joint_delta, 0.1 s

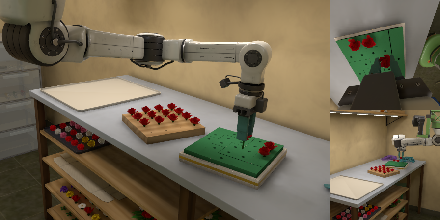R joints -11 80 83 80 -79 -95 11, 792 -283 110, 0 0 -100, -98 -18 0, 29. Torso joints 332. Base. Camera 9 -755 484, 66 67 -33, 73 -69 4

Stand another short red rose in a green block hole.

R507494502492506505495499 B500500500
